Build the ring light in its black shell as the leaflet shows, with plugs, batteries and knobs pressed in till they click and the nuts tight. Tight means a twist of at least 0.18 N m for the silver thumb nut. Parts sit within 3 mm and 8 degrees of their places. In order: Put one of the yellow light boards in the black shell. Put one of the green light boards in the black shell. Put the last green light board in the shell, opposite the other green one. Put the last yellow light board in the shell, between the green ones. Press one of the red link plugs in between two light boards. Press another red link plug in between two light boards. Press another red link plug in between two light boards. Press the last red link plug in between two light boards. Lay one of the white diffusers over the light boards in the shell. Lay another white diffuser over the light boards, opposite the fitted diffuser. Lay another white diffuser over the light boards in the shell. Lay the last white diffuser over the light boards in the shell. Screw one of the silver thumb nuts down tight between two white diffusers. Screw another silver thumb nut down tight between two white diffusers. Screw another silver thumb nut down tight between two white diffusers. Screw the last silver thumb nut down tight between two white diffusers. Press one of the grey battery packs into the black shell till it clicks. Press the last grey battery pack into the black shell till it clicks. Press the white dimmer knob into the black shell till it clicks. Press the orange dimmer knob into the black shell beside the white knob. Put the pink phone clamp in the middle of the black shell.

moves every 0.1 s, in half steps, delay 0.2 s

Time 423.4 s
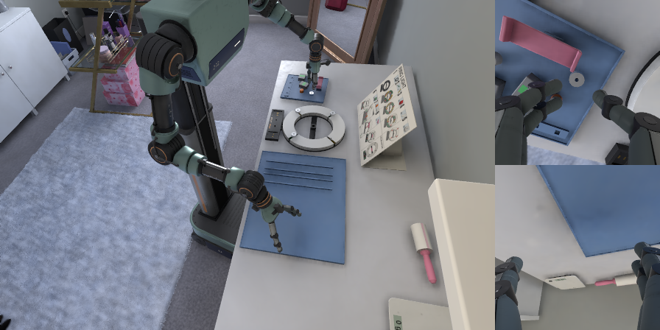C550 R513743376549583474547500588126t500425646i512574647m488574647e414683427 L566758598500600500508500400035t500527646i512474647m488474647e504652602

L498540499
L498532499
L498522499
L498512499
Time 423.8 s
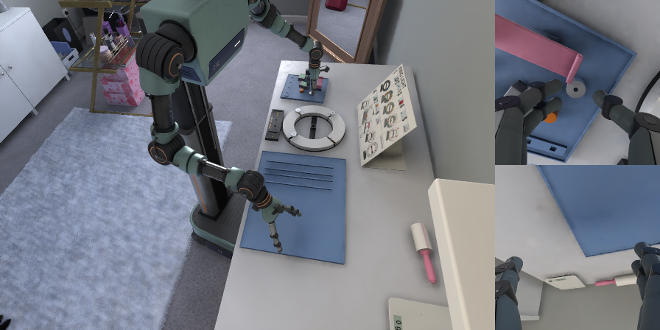C550 R513743376549583474547500588126t500425646i512574647m488574647e414683427 L566767598500600500508500400035t500527646i512474647m488474647e504658597

hold
hold
L498498499
hold
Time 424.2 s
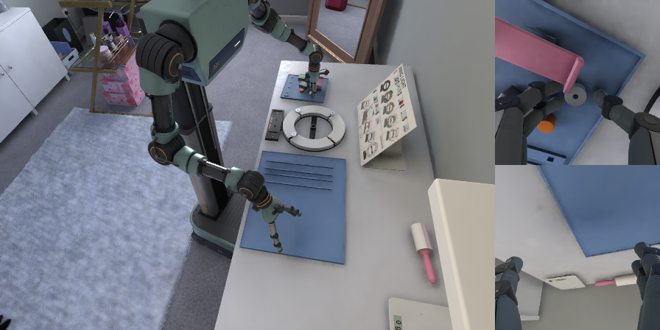C550 R513743376549583474547500588126t500425646i512574647m488574647e414683427 L566770598500600500508500400035t500527646i512474647m488474647e504661594

Lt500495500i500505500m500504500
Li500506500m500505500
Lt500495500i500506500
Lt500494500i500506500m500505500
Lt500495500i500506500m500505500
Lt500495500i500506500m500505500
